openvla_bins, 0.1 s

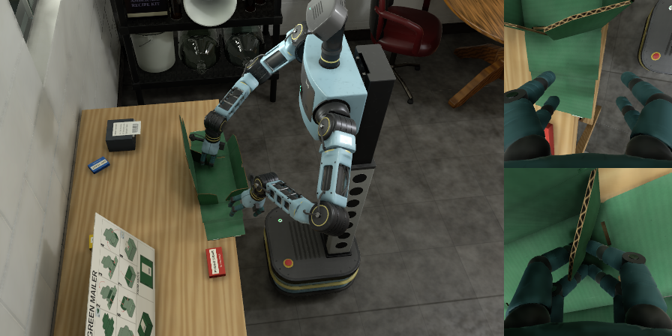R -181 -23 2085, -20 69 70, 15 -68 71, 0, tips 19 -9 129, 19 4 128, -19 5 129, -19 -5 130. L -32 154 1896, -37 47 80, 92 4 40, 79, tips 19 48 131, 19 -48 131, -19 -47 131, -19 47 131. Base. Camera 2395, 1 -64 -77

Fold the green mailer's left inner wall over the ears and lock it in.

128 128 128 128 128 128 0 128 128 128 128 128 128 128 128 128 128 128 128 141 137 131 110 120 130 198 128 128 128 128 128 128 128 128 128 128 128 128 128 128 128
